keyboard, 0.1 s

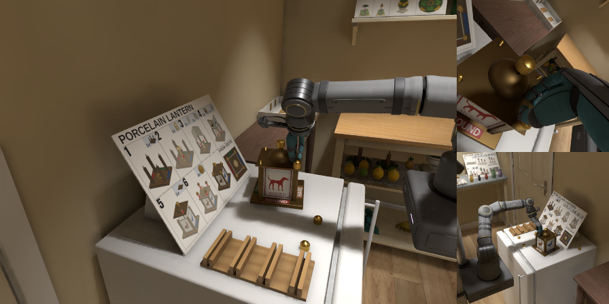R 168 322 688, -1 100 1, 37 -1 93, 15, tips 17 33 100, 18 61 106, 4 61 106. Base. Camera 459, -1 40 92, 100 3 0

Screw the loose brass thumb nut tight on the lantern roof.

> r2 w4 z35 thumb 1 -1 0
